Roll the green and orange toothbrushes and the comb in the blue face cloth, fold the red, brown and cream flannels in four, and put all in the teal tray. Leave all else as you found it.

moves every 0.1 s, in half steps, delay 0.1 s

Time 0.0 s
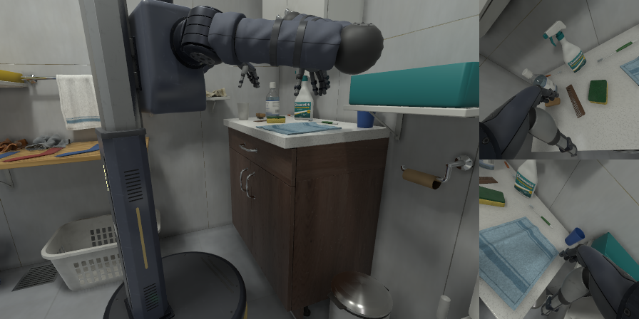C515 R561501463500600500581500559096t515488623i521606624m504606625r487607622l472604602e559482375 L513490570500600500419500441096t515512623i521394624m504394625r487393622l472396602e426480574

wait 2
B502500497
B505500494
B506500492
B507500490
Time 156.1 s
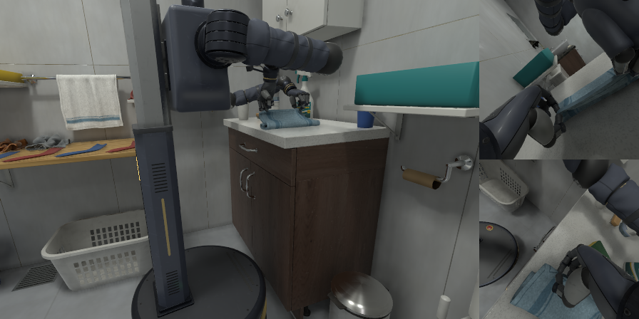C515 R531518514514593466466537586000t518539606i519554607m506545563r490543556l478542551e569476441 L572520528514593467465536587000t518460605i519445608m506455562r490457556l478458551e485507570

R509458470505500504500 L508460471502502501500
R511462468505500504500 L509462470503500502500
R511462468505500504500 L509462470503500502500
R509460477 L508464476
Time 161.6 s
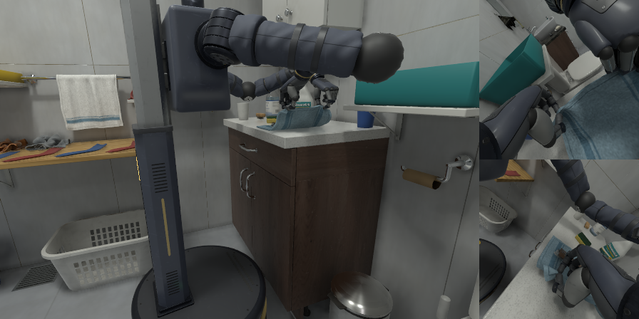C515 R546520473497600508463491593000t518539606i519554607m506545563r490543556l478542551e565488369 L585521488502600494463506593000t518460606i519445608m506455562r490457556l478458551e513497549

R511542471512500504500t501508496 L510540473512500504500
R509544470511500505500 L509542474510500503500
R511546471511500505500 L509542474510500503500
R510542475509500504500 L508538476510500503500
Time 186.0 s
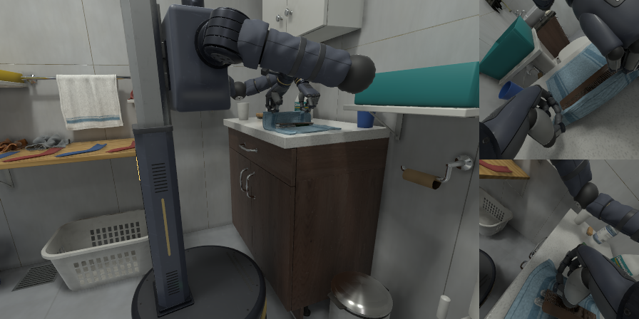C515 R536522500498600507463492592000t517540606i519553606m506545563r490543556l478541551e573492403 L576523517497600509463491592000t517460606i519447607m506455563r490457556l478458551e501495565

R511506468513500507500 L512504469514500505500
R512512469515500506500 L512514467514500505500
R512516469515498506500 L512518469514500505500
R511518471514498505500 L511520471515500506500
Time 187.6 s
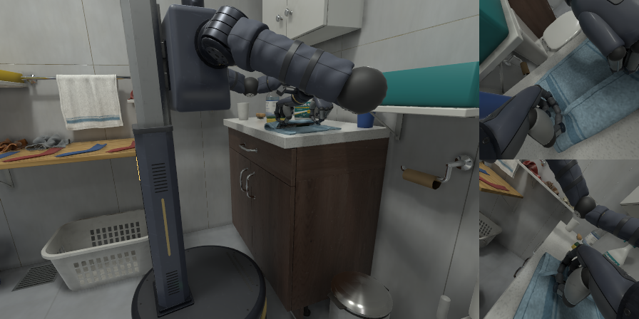C515 R541532488487594532464466587000t517540605i519553606m506545563r490543556l478541551e563502375 L581533505487594532464465587000t517460606i519447607m506455563r490457556l478458551e514492550

R501504496 L502500494
R502504494500502500500 L502502494499500502500
R502502494 L502500494
hold
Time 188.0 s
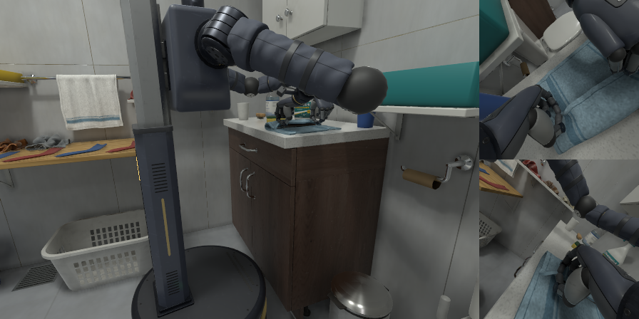C515 R542532487487594532465466587000t517540605i519553606m506545563r490543556l478541551e562502373 L581534504487594532465466587000t517460606i519447607m506455563r490457556l478458551e515492549

hold
hold
hold
hold
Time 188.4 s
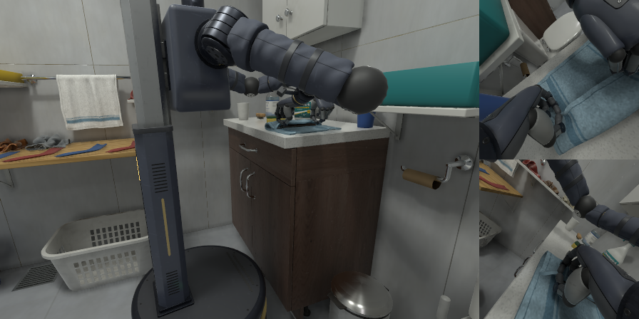C515 R542532487487594532465466587000t517540605i519553606m506545563r490543556l478541551e562502373 L581534504487594532465466587000t517460606i519447607m506455563r490457556l478458551e515492549

Rt501505497i501496498m500500501r500500501l500500501 Lt501494496i501505497m500500501r500500501l500500501
Rt501499499i500502500m500500502r500498503l501499503 Lt501501499i500498499m500500504r500501502
Rt501491501i499510501m500499506r500499505l501498507 Lt500509500i499490500m500501509r500501505l501502505
Rt500488502i498512501m500499510r500498505l500499505 Lt500512502i498488501m500501507r500502505l501503507
Rt500489503l500499503 Lr500501504
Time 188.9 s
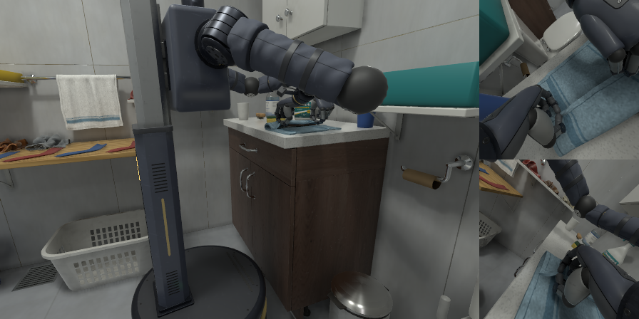C515 R542532487487594532465466587005t518533606i518562607m506544569r490541561l479540556e562502373 L581534504487594532465466587004t517467606i518439607m506456570r490458560l479460555e515492549

Rt499495500m500500506r500500502l500500502 Lt500505501m500500502
Rt500499499m500500502r500500502 Lt500501499m500500502r500500502l500500502
Rr500500502l500500502 Lm500500503r500500502
Rr500500502 Lr500500502
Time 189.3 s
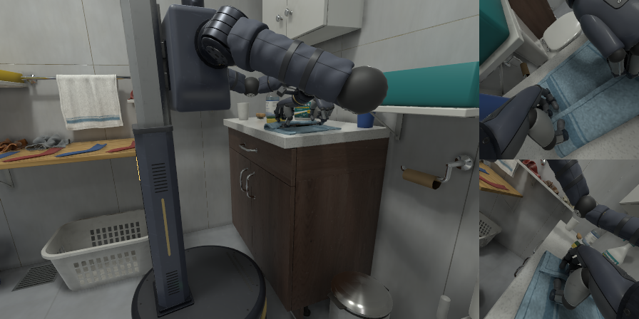C515 R542532487487594532465466587012t517528606i517566608m506544574r490541563l478540558e562502373 L581534504487594532465466587011t517472607i517434608m506456572r490459563l478461559e515492549

Rr500500502l501500501 Lm500500502r500500502
hold
Lr500501501
Lr500501501
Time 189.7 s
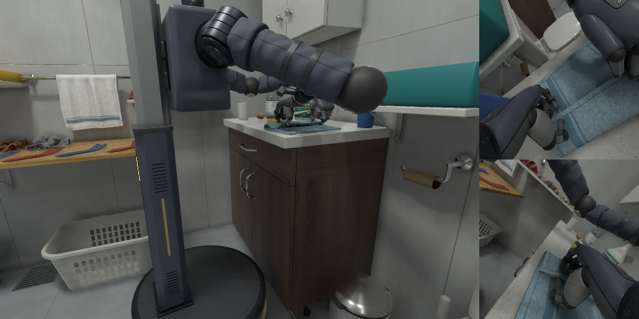C515 R542532487487594532465466587012t517528606i517566608m506544574r490541565l479540559e562502373 L581534504487594532465466587011t517471606i517434608m506457574r490460566l478461559e515492549

hold
R500500497 L500500497
R502502494 L502500494498500499500
R505502486496500499500 L505500486497500498500
R509500477494498498500 L508500479495500496500
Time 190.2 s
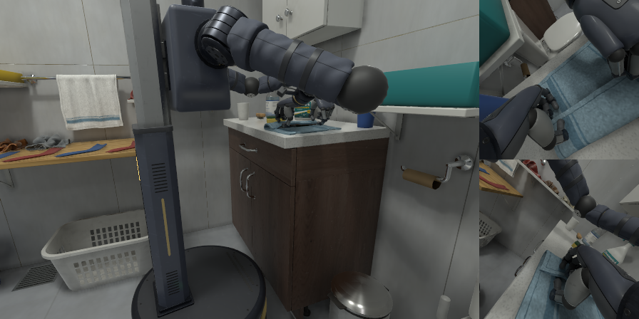C515 R542533486488594530465467588012t517528606i517566608m506544574r490541565l479540559e562501372 L582534502487594530464467587011t517471606i517434608m506457574r490460566l478461559e515493548

R511498471492498497500t500498500i500502500 L510498473492500497500t500502500i500498500
R510494465491500496500 L510492465491500496500
R510490463491500496500i500501500 L510490463489500495500e507498490
R510490463488500496500e500470476 L510490463489500495500
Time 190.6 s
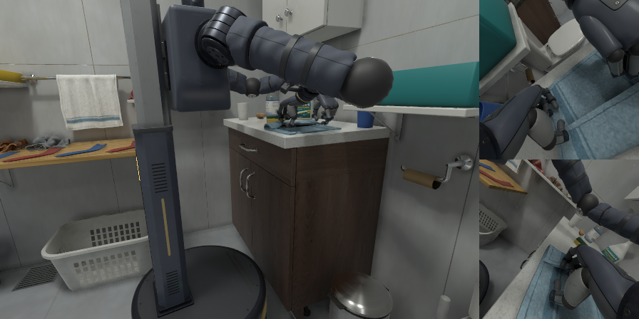C515 R545531477491597523463475589014t517526606i517568608m506544574r490541565l479540559e561497367 L585532494491597523463475590013t517473606i517432608m506457574r490460566l478461559e517493546

R511492464488500496500 L511490464489500495500
R511498464490500497500 L511496464488500496500
R511502464491500496500 L510502463490500497500
R510506463491500496500 L509504460491500496500
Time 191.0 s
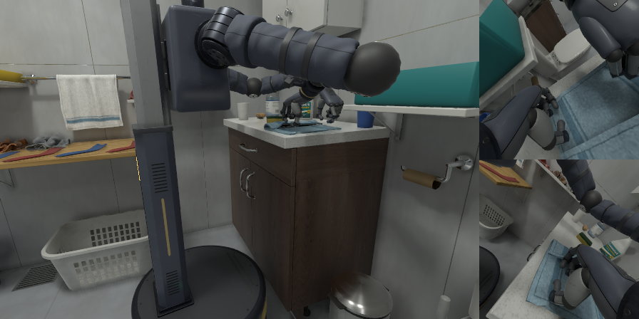C515 R547531470493598517463482591014t517526606i517568608m506544574r490541565l479540559e560492362 L587532486493598516463483591014t518473606i517432608m506457574r490460566l478461559e518494542

R509506464491500496500 L510504463491500496500
R509506467492498497500 L509504467492500497500
R508506476494498498500 L506504475495500496500
R504504484496500499500 L503504485497500498500
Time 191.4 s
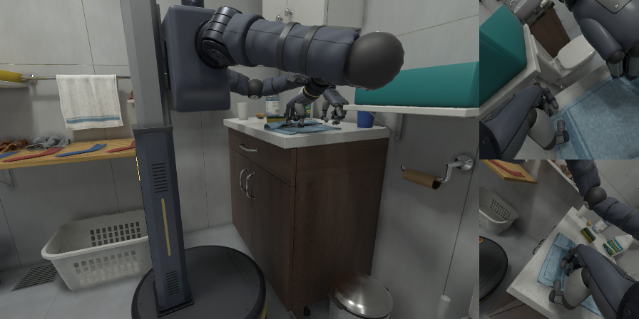C515 R550533462496599511462488592014t517526606i517568608m506544574r490541565l479540559e558490357 L589533479496599511462489592014t518473606i517432608m506457574r490460566l478461559e519496538

R501502491496500499500 L501502491
hold
hold
hold
hold
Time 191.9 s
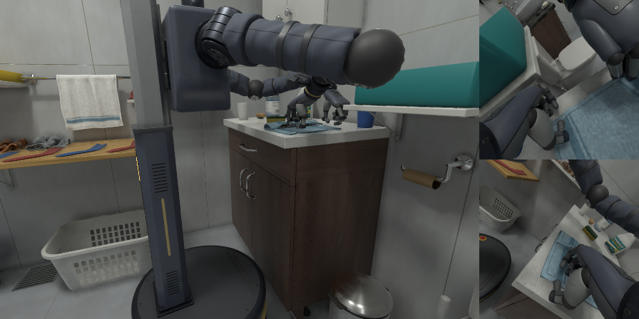C515 R550533461496599509462490592014t517526606i517568608m506544574r490541565l479540559e558489357 L589533478496599510462489592014t518473606i517432608m506457574r490460566l478461559e519496538

R500502500 L500502500
R500504500 L500504500
R500508500 L500508500
R500510500 L500510500
R501510498 L500510500
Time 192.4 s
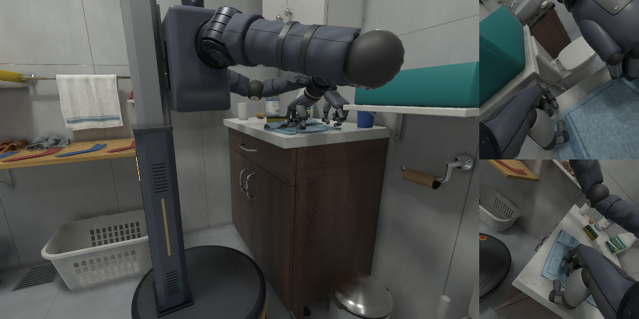C515 R550534461496599509462490592014t517526606i517568608m506544574r490541565l479540559e557490357 L589534478496599510462489592014t518473606i517432608m506457574r490460566l478461559e519497537

R503510500 L503510500
R501510498500502500500 L503510500
R500510500 L501510498
R500510500 L500510500
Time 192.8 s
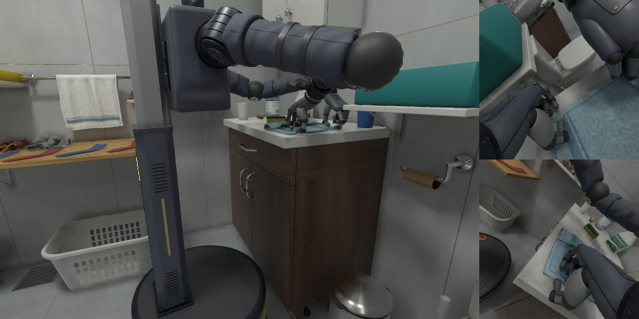C515 R550537461496599509463490592014t517526606i517568608m506544574r490541565l479540559e557491357 L590537478496599510462489592014t518473606i517432608m506457574r490460566l478461559e519498537

R500508500 L500510500
R501506498 L500506500497498500500
L500504500
R500502500 L500502500500500500500
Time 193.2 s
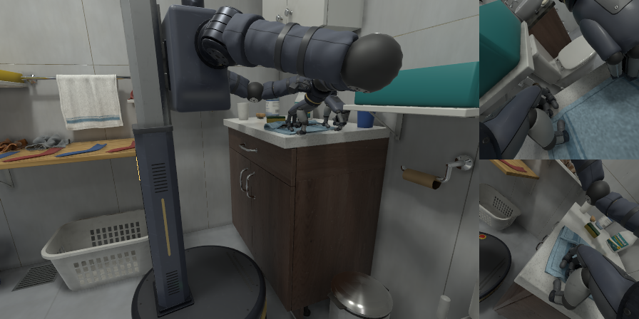C515 R550538461496599509462490592014t517526606i517568608m506544574r490541565l479540559e557491356 L590538478496600509462490592014t518473606i517432608m506457574r490460566l478461559e519499537

L500500500
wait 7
R500502500 Li499500500
L500502500
R500502500
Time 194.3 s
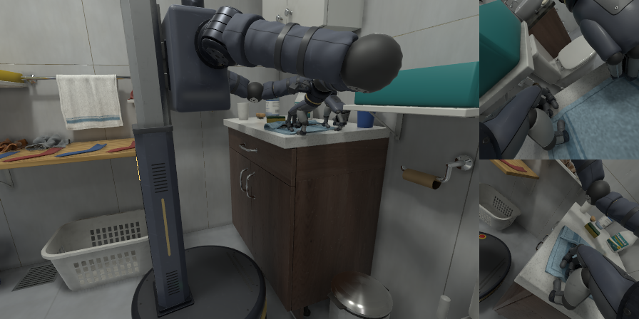C515 R550538461496599509463490592014t517526606i517567608m506544574r490541565l479540559e557491356 L590538478496599509462490592014t518473606i517432608m506457574r490460566l478461559e519499536

R499504502
Rt500501500i500499500 Lt500499500i500501500
R499504502i500499500 L499502502t500498500
Rt500504499i500496499m500500498r500500499l500500499 L498502503t500496499i501504499m500500498r500500498l501499499
R499502504t500507499i501494498m500500497r500500497l500500497 L498502506t500494498i501506498m500500497r500500497l501499497
R498502506t500507498i501493497m500500497 L498502506t500493498i501507498m500500497r500500497
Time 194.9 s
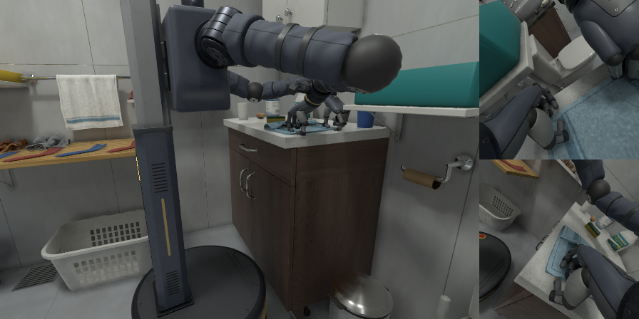C515 R550539461496599509463490592011t517529605i518565607m506544573r490541565l479540559e557492357 L590538478496599509462490592010t517471606i518435607m506457573r490460565l479461559e518499537

R498502506i501496499m500500497r500500497 L499500504t500495499i500504499m500500497r500500497l501500497
R498500503t501504499i501496499m500500497r500500497l501501498 L498498503t501495499i501504499m500500497r500500497
R498500503t501504500m500500497l501501498 L498500503t501496499i501503499m500500497r500500497l500500498
R496502505i500496500m500500497r500500497l501501498 L498502503t501496499i501504499m500500497r500500497l500500498
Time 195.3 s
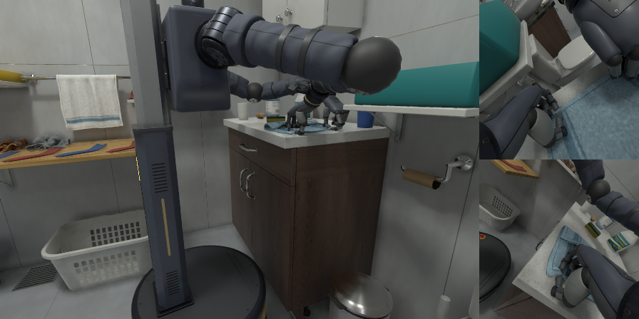C515 R550539462496599509463490592001t518535604i519559605m506544569r490541561l479540556e557492358 L589539479496599509462490592000t518464604i519441605m506457569r490460561l479460555e518500538

R498502506t500504499i500496500m500500497l500500498 L499500504t500496499i500504500m500500497l500500498
Rt500504499i500496500m500500497r500501497l500500498 L498500506m500500497r500499497l500499498
R499502502t500505498i500496499m500500497l500500498 Lt500496499i500504499m500500497l500499498
R499502502m500501498l500501498 L499502502t500496499
